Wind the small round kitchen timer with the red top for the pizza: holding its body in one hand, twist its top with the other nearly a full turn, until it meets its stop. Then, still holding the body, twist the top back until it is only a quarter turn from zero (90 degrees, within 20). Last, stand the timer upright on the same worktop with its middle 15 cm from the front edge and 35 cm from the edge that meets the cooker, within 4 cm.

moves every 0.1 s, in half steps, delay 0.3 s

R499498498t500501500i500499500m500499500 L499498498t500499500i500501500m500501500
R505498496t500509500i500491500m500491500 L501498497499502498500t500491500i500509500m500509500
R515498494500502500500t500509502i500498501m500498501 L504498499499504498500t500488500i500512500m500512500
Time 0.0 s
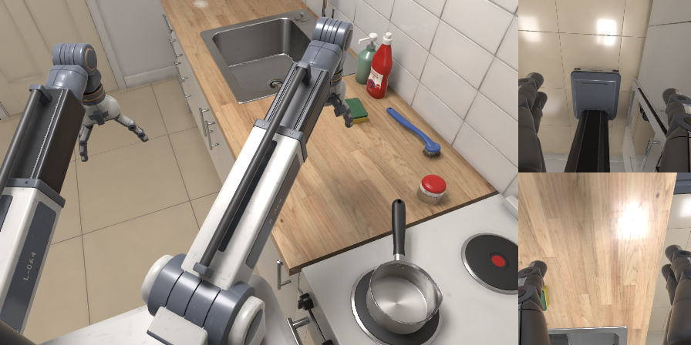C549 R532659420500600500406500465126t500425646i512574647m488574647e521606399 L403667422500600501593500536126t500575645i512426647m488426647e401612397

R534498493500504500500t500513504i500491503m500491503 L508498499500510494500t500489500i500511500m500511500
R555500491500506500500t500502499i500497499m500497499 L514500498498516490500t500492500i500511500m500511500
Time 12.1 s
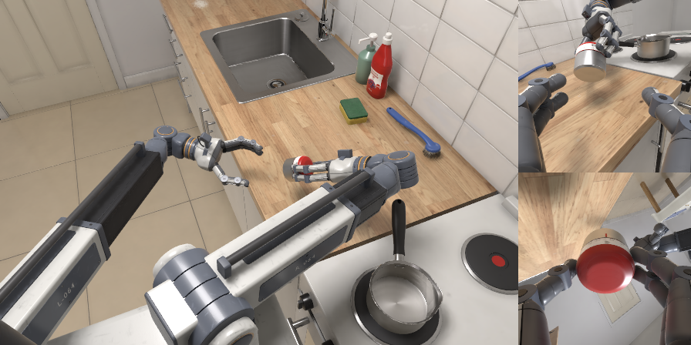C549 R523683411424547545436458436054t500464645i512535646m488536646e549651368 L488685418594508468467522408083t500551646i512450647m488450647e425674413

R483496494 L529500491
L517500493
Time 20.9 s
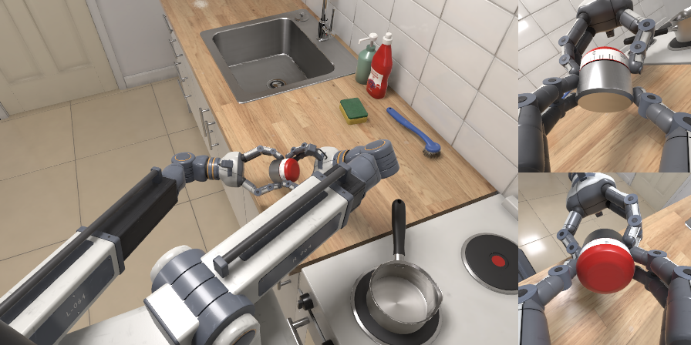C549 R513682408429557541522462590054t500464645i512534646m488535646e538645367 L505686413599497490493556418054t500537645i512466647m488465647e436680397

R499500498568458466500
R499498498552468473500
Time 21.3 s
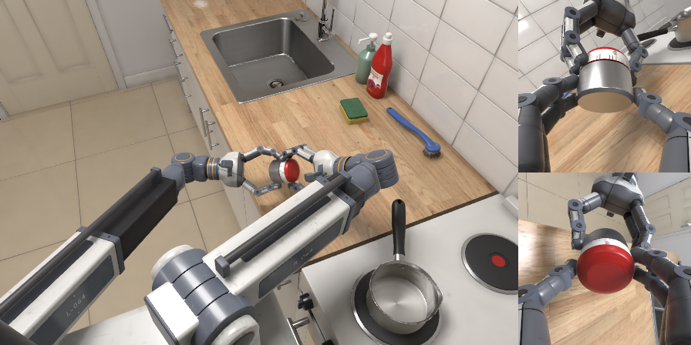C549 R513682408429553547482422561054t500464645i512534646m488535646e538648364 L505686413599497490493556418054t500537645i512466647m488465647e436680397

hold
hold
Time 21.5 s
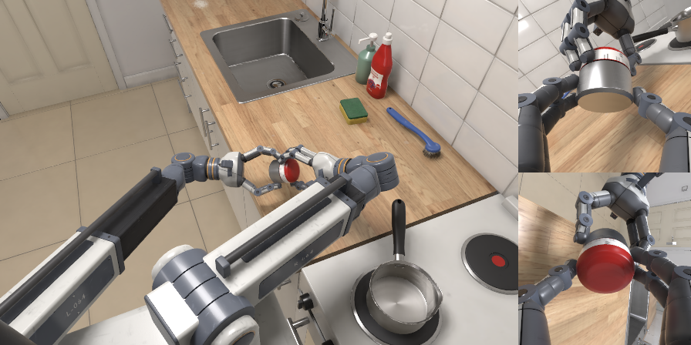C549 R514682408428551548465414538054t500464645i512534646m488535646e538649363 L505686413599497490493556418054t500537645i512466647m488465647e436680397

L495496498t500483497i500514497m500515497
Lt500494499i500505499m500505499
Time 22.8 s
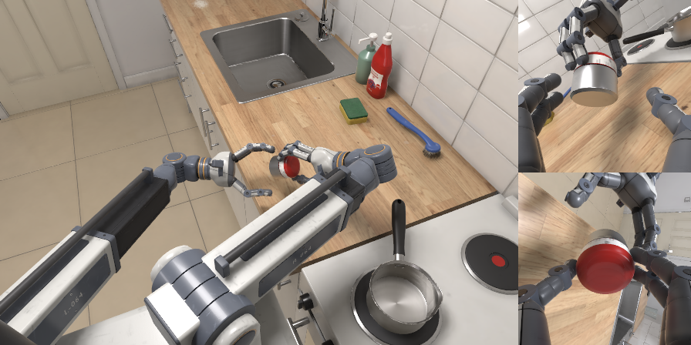C549 R514682412430553547458415532054t500464645i512534646m488535646e538647367 L499686414599497490493556418094t500556646i512445647m488445647e431680397

R497494551498490462500 L431500504t500501500
R498494548495490461500 L453498502
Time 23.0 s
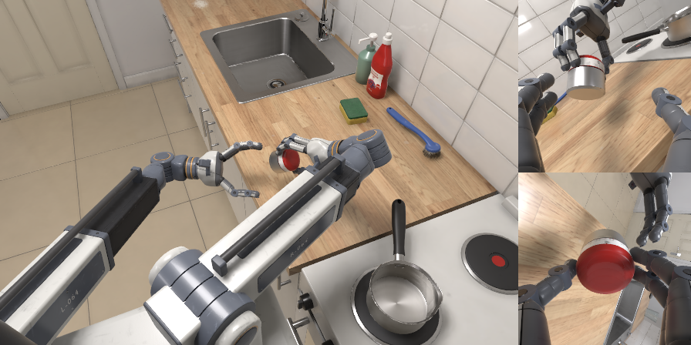C549 R514682419436562545446422531054t500464645i512534646m488535646e536644372 L488687415599497490494556418108t500563646i512437647m488437647e424680397

R497496546495488461500 L470498499
R496498545493486462500
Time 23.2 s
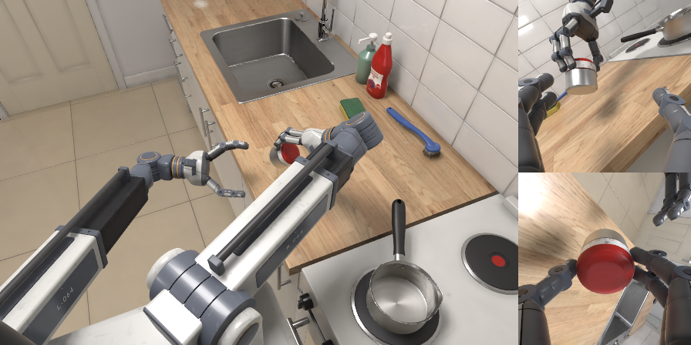C549 R514681424443571542434430529054t500464645i512534646m488535646e533639378 L480687416599497490494556418109t500564646i512437646m488437647e416681398

R496502545493486462500
R496504543491486463500
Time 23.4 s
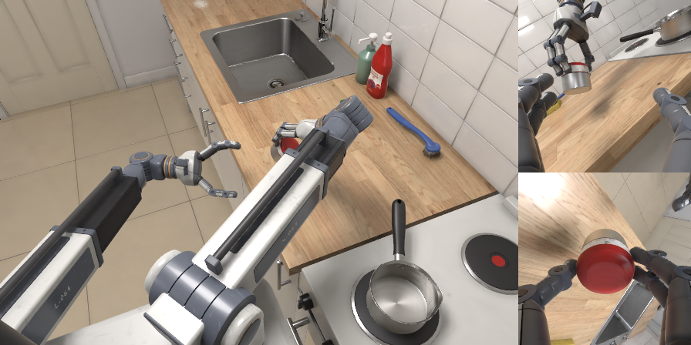C549 R514682428450577539427438529054t500464645i512534646m488535646e529635384 L476687416599497490494556417110t500564646i512437646m488437647e412681398

R497504540490486465500
R496506538490486465500
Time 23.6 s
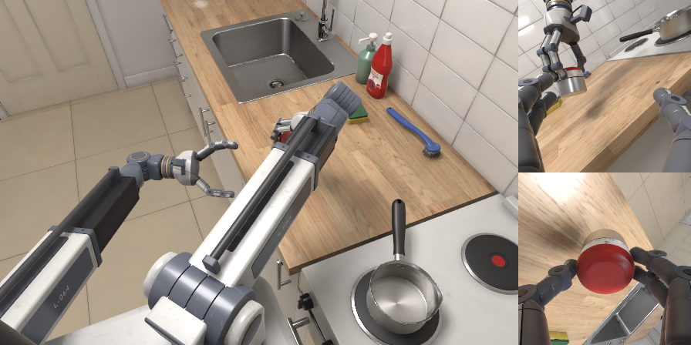C549 R514682434461586533416452525054t500464645i512534646m488535646e525632391 L475687416599497490494556418110t500564646i512437646m488437647e411681399

R495510536488486464500
R495516535486486465500
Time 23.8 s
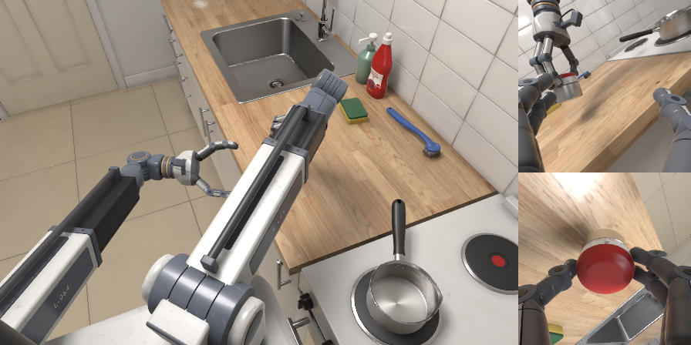C549 R514683437469590530411462523054t500464645i512534646m488535646e521630397 L475687416599497490493556418110t500564646i512437646m488437647e411681399

R496522534487486467500
R498536533490490476500
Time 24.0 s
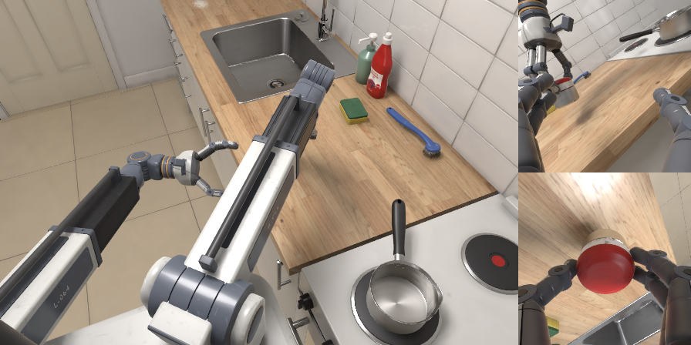C549 R515685442482595524405477519054t500464645i512534646m488535646e517629404 L475687416599497490493556418110t500564646i512437646m488437647e411681399

R498546533494494485500
R498546522
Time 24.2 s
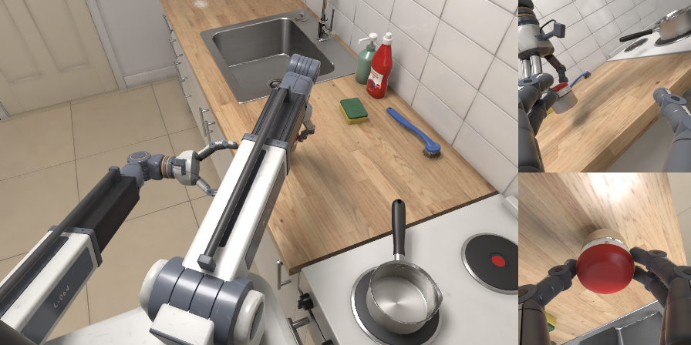C549 R514687446492598517402490515054t500464645i512534646m488535646e511629410 L475687416599497490493556418110t500564646i512437646m488437647e411681399

R498534512501498497500
R499522503
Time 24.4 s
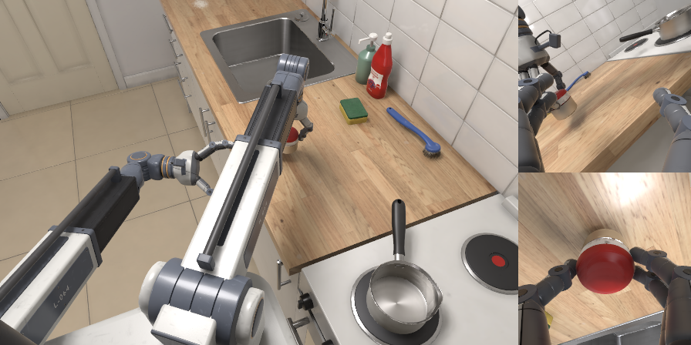C549 R515690448498599514401497512054t500464645i512534646m488535646e507631416 L475687416599497490493556418110t500564646i512437646m488437647e411681399

R500512500
R499506498
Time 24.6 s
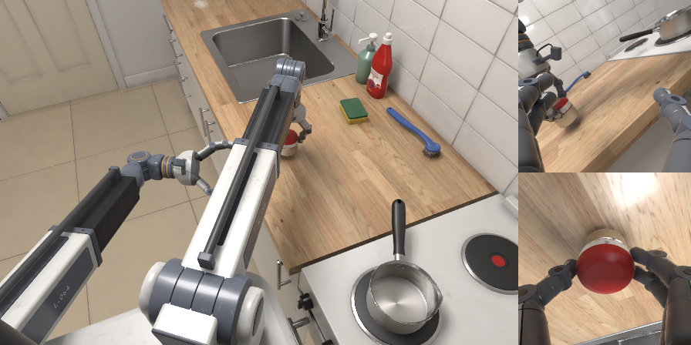C549 R515695451501599513401500511054t500464645i512534646m488535646e506635420 L475687417599497490493556417110t500564646i512437646m488437647e411681399

R499502498
hold
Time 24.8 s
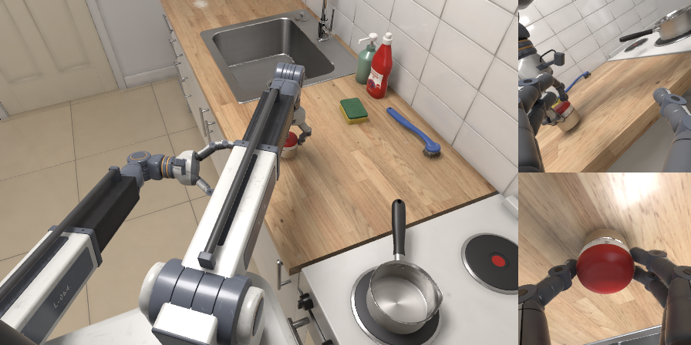C549 R515699452501599513401500511054t500464645i512534646m488535646e506638420 L475687416599497490493556418110t500564646i512437646m488437647e411681399

hold
hold
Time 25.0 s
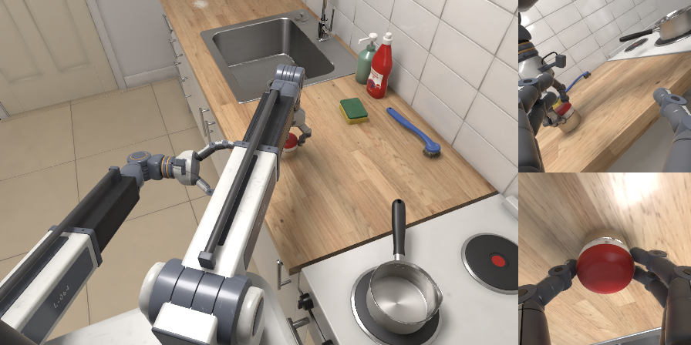C549 R515699452501599513401500511054t500464645i512534646m488535646e506639420 L475687416599497490493556418110t500564646i512437646m488437647e411681399

R499500496t500512498i500491499m500491499
Rt500499500i500499500m500499500
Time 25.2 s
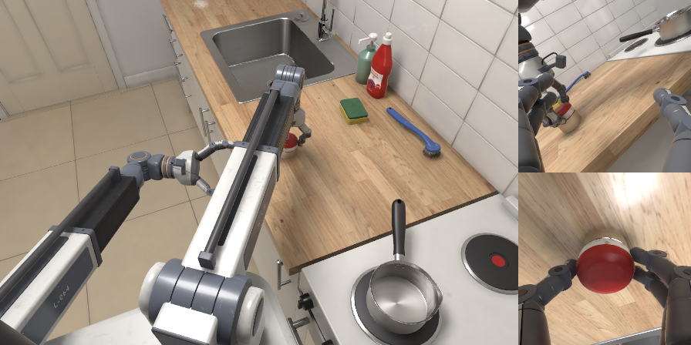C549 R515700452501599513401500511054t500464645i512534646m488535646e506639420 L475687416599497490493556418110t500564646i512437646m488437647e411681399

Rt500498500i500501500m500501500
Rt500498500i500503500m500503500
R501496497t500497500i500504500m500504500
